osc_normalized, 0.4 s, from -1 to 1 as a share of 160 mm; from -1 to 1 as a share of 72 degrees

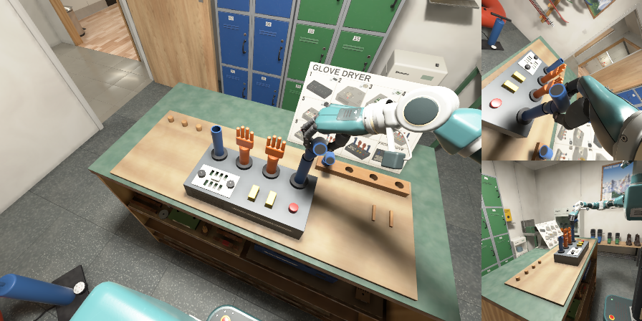R 531 -1 257, 20 17 -97, 2 98 17, 23, tips 15 27 124, 25 65 126, 6 64 125, -10 43 56, -22 42 51. Base. Camera 123 26 659, 56 25 -79, 40 -92 0

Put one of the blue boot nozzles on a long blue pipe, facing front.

[0.001, 0.036, -0.045, -0.081, 0.001, 0.001, 0.83, 0.000, 0.000, 0.000, 0.000, 0.000, 0.000, 0.000, 0.000, 0.000, 0.000, 0.000, 0.000, 0.000, 0.000, 0.000, 0.000, 0.000, 0.000]
